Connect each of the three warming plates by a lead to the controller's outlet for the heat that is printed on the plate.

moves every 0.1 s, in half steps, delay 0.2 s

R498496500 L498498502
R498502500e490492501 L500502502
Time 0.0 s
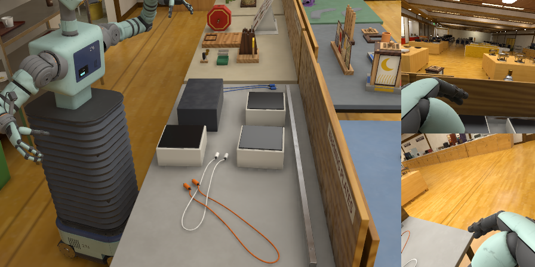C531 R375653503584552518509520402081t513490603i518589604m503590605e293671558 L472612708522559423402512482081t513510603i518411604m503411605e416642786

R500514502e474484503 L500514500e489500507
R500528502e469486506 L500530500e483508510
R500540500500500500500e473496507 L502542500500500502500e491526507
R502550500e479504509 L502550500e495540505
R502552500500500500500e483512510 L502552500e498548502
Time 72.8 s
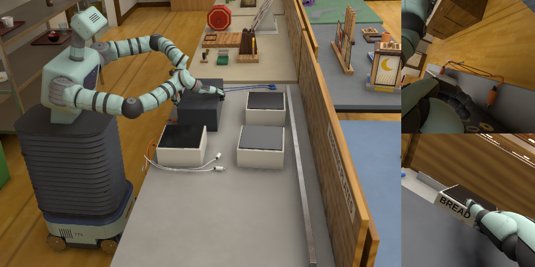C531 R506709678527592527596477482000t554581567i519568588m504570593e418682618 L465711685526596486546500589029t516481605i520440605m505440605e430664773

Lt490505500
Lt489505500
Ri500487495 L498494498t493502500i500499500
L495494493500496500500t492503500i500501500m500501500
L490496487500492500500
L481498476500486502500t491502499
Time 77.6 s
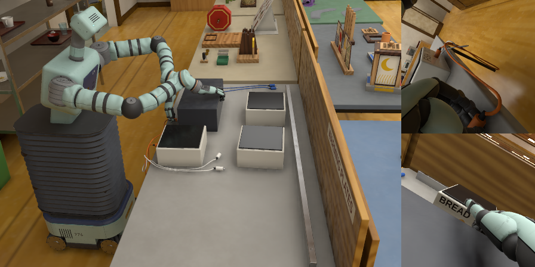C531 R506709678527592527596477481000t554581567i520568588m504570593e418682618 L455729673523597492516504599010t513475604i520452605m505452604e433665766

L494458499t501483494i499510496m500508496
L494452499
L496458499
Ri499489496 L496468499t502482494
L496482501
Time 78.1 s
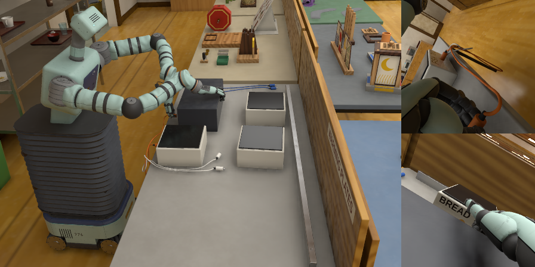C531 R507710678527592527596477481000t554581567i520567588m504570593e418682618 L455721673523597492516504599010t512475604i521452606m506452605e432661767

Ri499489497
hold
L494496499
hold
hold
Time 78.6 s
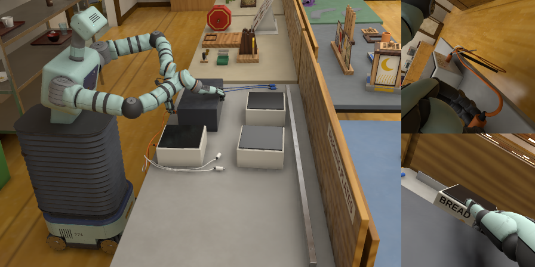C531 R506709678527592527596477481000t554581567i519568588m504570593e418682618 L455718673523597492516504599010t512475604i521452605m506452605e432659768

L495494505
L491492511502498500500
L486492520504496499500
L485490528504494498500
L485490528504494498500t503480493
L485490524504494499500t503478492i497511496m499510496
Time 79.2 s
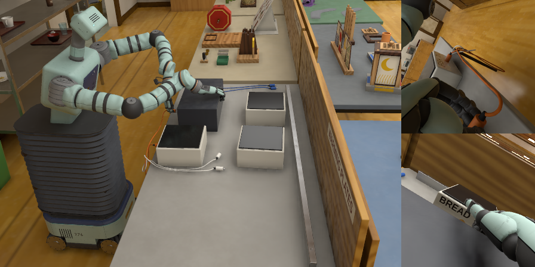C531 R506709678527592527596477481000t554581567i520568588m504570593e418682618 L454717676523597494514503599010t512475604i521452605m506452605e431657770

L488492518504496499500t503476490i497512495m499511495
L491494511t503478492i497511496m499510496
Ri499488496 L493494505t502481493i497510496m499509496
Lt502482494i497509496m499508496
hold
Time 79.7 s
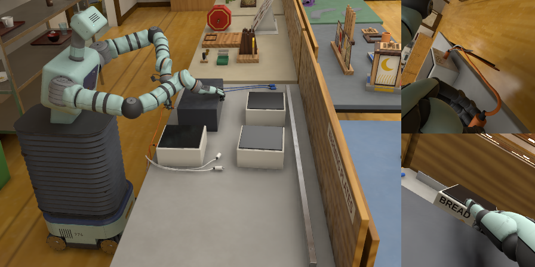C531 R506709678527592527596477481000t554581567i519568588m504570593e418682618 L452716682525597498510500599010t513474604i521452606m506452605e429655775

hold
hold
L496496501
L494496499
hold
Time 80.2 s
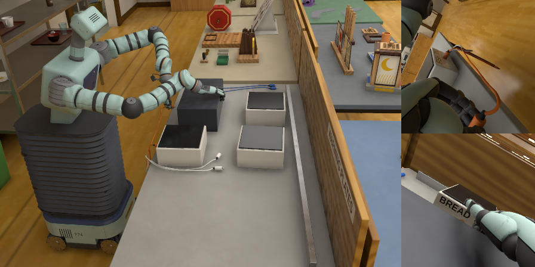C531 R506709678527592527596477481000t554581567i519568588m504570593e418682618 L452716682525597498510500599010t513475604i519452605m505452605e429654775

L494496497
hold
hold
hold
hold
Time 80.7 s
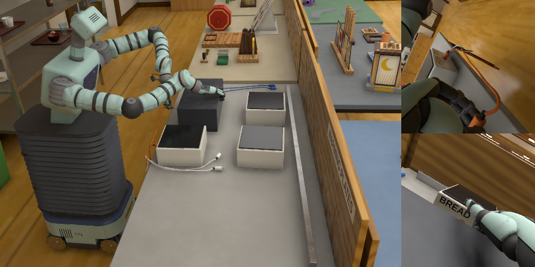C531 R506709678527592527596477481000t554581567i519568588m504570593e418682618 L452716682525597498510500599010t513475604i519452605m505452605e429654775

R494496499 L502500500500500498500t501479492i499511496m499509495
R498496498499500496500 L510504499499504496500t501478492
R500496500i499489497 L516508500499506496500i498511496
R502496500501500496500i499491497 L520512499499506496500
L520512499499506496500
Ri500495498 L516508498499504496500
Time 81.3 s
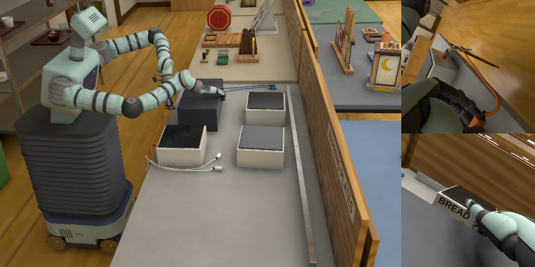C531 R508709678528592527595476481000t554581567i519564587m504570593e418682619 L454717682526596497513500599010t513475604i521452605m505452605e429656775

R494496499500500498500i500497499 L512504498
L508500499
Ri500498499 L506496497
Ri500499499 L506496497
Ri501500500 L506496497
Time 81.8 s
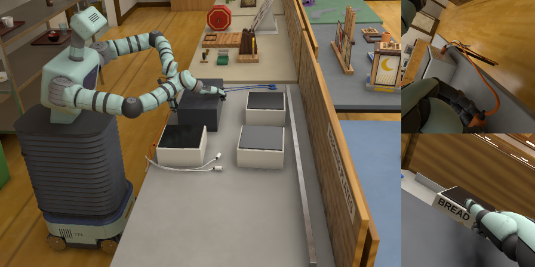C531 R508709678529592527595475481000t554581567i519563587m504570593e418683619 L459720682528596495516500599010t513474604i520452606m505452605e430660774

R496496499 L504496499
Ri501500500 Lt502477491i498512495m500511495
Ri500501500 Lt502475489i497514494m500512494
Lt502472488i497515494m499514493
Lt503471486i496515493
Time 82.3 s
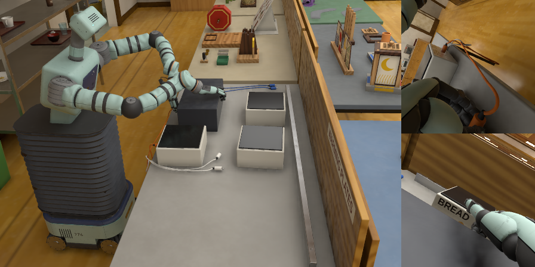C531 R508709678529592527595475481000t554581567i520565588m504570593e418683619 L461720681528596496516500599010t513474604i520452606m505452605e430660773

Ri500501500 Lt504466483i496518492m497517491
R496496499 L498500498499498492500t505461477i495521490m498520488e501494496
R492496499i500501500 L500502498498496486500t506461476i497523488m498521487
R490496501i500501501 L506500499499498490500i499524487
R488498502 L510498501499504496500
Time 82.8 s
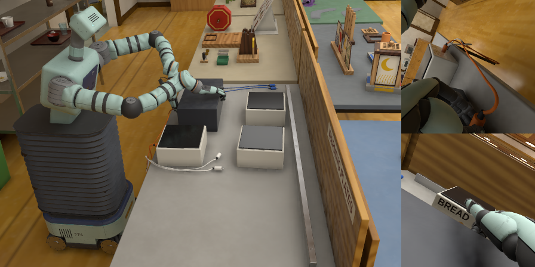C531 R508709678530592527595475481000t554581567i520566588m504570593e418683619 L461720681530595495515500599009t512473604i516451606m506452605e430659773

R488498502 L514498500500508498500
R488498502 L516498502500508500500
R490498501i499496499 L516498502500506500500
R490498501i499494498 L514498500502504498500
Ri499492498
